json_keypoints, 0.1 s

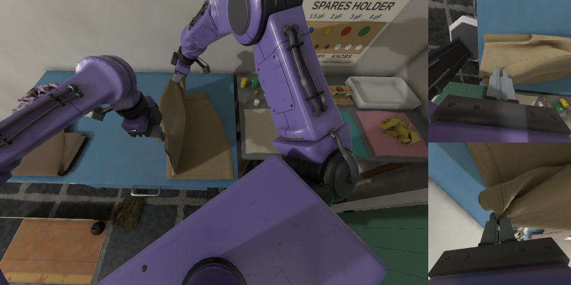R 673 -234 957, 41 30 -86, -76 63 -14, 9. L 395 -38 1025, -9 -11 -99, 77 -64 0, 4. Base. Head -35 62. Camera 103 -37 1433, 38 -27 -88, -57 -82 0
{"right": {"points": [623.9, -270.2, 1060.5, 684.3, -242.8, 959.5, 662.3, -224.4, 955.4]}, "left": {"points": [406.3, -24.6, 1143.5, 404.5, -45.4, 1024.7, 385.9, -29.9, 1024.7]}, "base": [0.0, 0.0, 0.000], "head": [-0.611, 1.081]}

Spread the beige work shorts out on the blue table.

{"right": {"points": [643.2, -235.3, 1061.1, 700.0, -203.3, 959.7, 680.6, -188.8, 956.3]}, "left": {"points": [412.6, -2.2, 1143.8, 411.0, -22.3, 1025.0, 393.7, -9.6, 1025.1]}, "base": [-4.5, 0.1, -0.037]}
